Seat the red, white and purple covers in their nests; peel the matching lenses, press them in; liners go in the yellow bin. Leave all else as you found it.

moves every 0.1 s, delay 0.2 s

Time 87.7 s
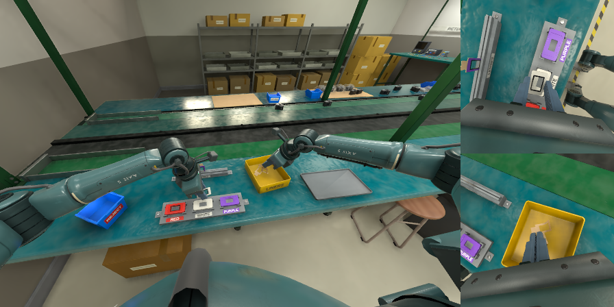C541 R536617369459584536565500576001e610552298 L477615331523596513524507403029e402568284 E490540

L498517497496503509500
L499510498498502505500
L499505498499501502500
hold
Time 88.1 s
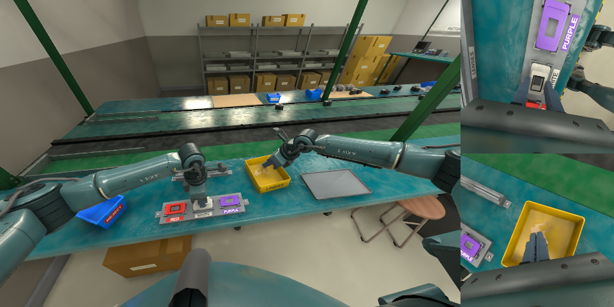C541 R536617369459584536565500576001e610552298 L475624328502600501516501401029e409568288 E490540

L500500500
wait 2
R500500500500500500529 L501502501500499500500
L501504501
L501504500
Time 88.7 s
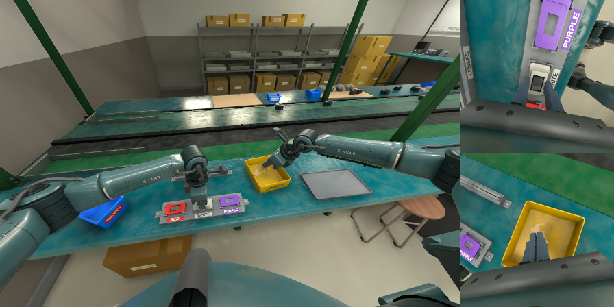C541 R536617369459584536565500576001e610552298 L475626328500600500515500401029e410568289 E490540

L501503500
hold
hold
hold
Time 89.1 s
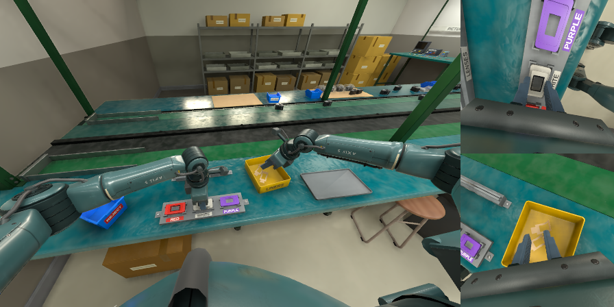C541 R536617369459584536565500576030e610552298 L475627328500600500516500401029e411569289 E490540

hold
hold
L499499500
hold
hold
L500501500
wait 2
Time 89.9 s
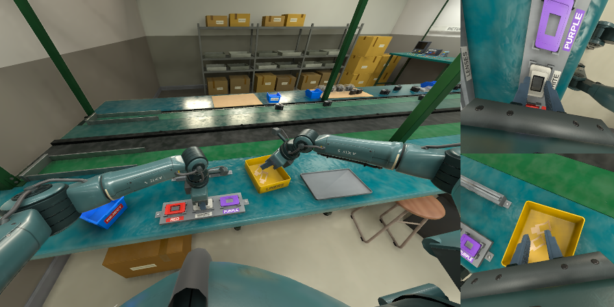C541 R536617369459584536565500576030e610552298 L475627328500600500516500401029e410569289 E490540

hold
hold
hold
L500500500500500500510
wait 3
L500498500500500500503
L500496500
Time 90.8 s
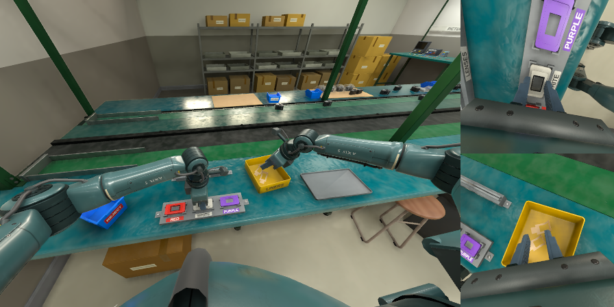C541 R536617369459584536565500576030e610552298 L475627328500600500516500401029e410569289 E490540

L500495500
hold
hold
hold
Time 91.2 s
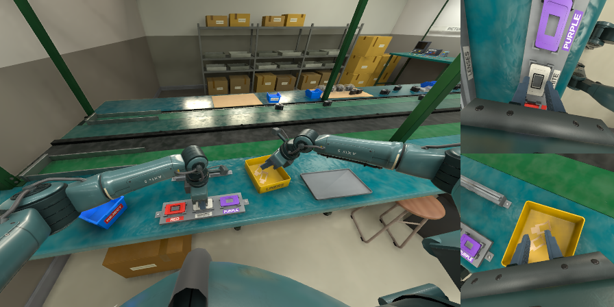C541 R536617369459584536565500576030e610552298 L475626328500600500516500401032e410568289 E490540

hold
hold
L500500500500500500468
hold
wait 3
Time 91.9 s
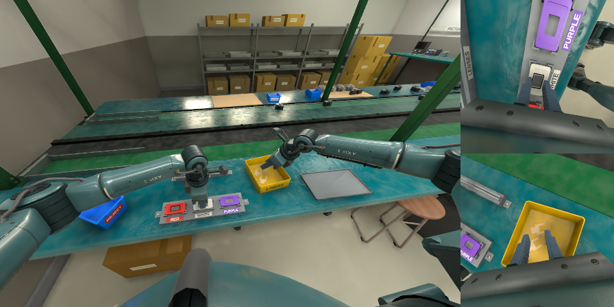C541 R536617369459584536565500576030e610552298 L475626328500600500516500401018e410568289 E490540

hold
L500502500
L500506500
L500509500
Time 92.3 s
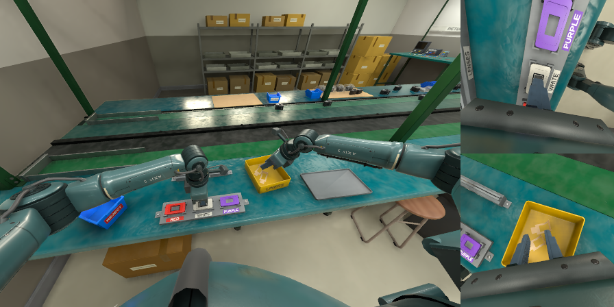C541 R536617369459584536565500576030e610552298 L475626328500600500516500401000e410568289 E490540

L500509500
L500510500
L499514500
L499515499
